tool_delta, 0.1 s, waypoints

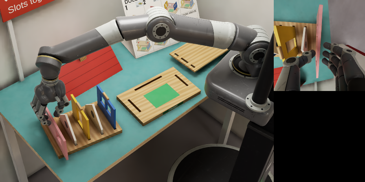R -298 1282 1106, -9 99 -6, -86 -11 -49, 22, tips 0 -24 175, 30 21 177, 0 21 177, -30 21 177. Camera 1443, 2 72 70, 100 -3 0

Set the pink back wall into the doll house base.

R500497528500500499492t500504501i500496501m500496501r500496501
